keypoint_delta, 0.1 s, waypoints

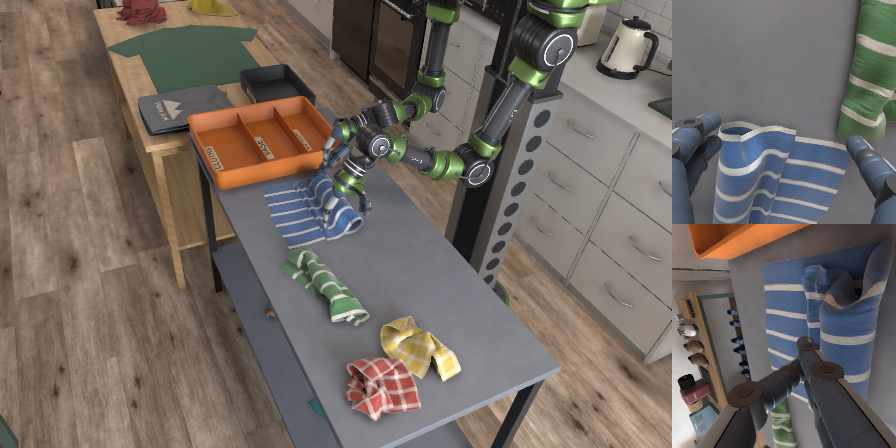R 9 947 1379, -60 75 -28, 68 66 32, 0, tips 0 18 140, 12 20 157, -12 22 158. L 78 968 1149, 0 100 0, -84 0 -54, 112, tips 0 65 145, 12 -63 147, -12 -64 147. Base. Camera 1083, 4 65 76, 100 -5 0

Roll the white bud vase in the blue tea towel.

R505519490476465487471470484t500516487i500494499m500497500 L504502498501501504495500498t500500500i500500500m500500500 B500500500
